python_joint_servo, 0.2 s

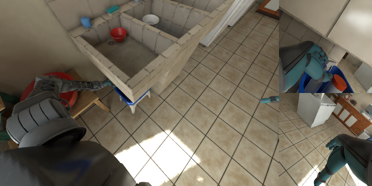R joints 128 31 -116 87 -90 102 -64, 591 -233 998, 3 5 -100, 34 -94 -4, 96, tips 15 -12 123, 21 106 124, 4 106 125, -13 107 122. L joints -13 65 -43 65 41 63 88, 370 484 548, 49 -83 -28, -87 -43 -26, 41, tips 15 -20 124, 23 -75 125, 6 -76 125, -10 -40 66. Torso joints 152. Base. Head 45 66. Camera 202 43 1293, 29 29 -91, 71 -70 0
right.servo_j([2.230, 0.543, -2.030, 1.515, -1.575, 1.776, -1.120])
right.gripper.move(0.096)
right.move_thumb(0.015, -0.012, 0.123)
right.move_index(0.021, 0.106, 0.124)
right.move_middle(0.004, 0.106, 0.125)
right.move_ring(-0.013, 0.107, 0.122)
left.servo_j([-0.229, 1.133, -0.747, 1.136, 0.713, 1.106, 1.538])
left.gripper.move(0.041)
left.move_thumb(0.015, -0.020, 0.124)
left.move_index(0.023, -0.075, 0.125)
left.move_middle(0.006, -0.076, 0.125)
left.move_ring(-0.010, -0.040, 0.066)
torso.move(0.152)
base.move(0.000, 0.000, 0.000)
head.move(0.791, 1.152)

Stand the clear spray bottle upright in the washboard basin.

left.servo_j([-0.111, 1.027, -0.751, 1.019, 0.657, 1.102, 1.553])
left.gripper.move(0.048)
left.move_thumb(0.015, -0.015, 0.124)
left.move_index(0.023, -0.078, 0.125)
left.move_middle(0.007, -0.078, 0.125)
left.move_ring(-0.010, -0.041, 0.067)
head.move(0.790, 1.150)
